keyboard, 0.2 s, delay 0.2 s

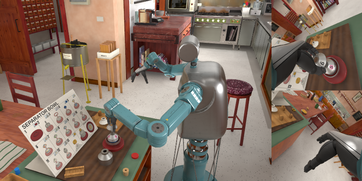R 23 686 1583, 0 100 0, -96 0 29, 96, tips 15 -12 123, 21 106 124, 4 106 125. L -148 752 1075, 0 100 0, 34 0 -94, 59, tips 16 -9 125, 21 -83 126, 4 -83 126. Base. Camera 1697, -1 44 90, 100 1 0

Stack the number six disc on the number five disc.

L> x15
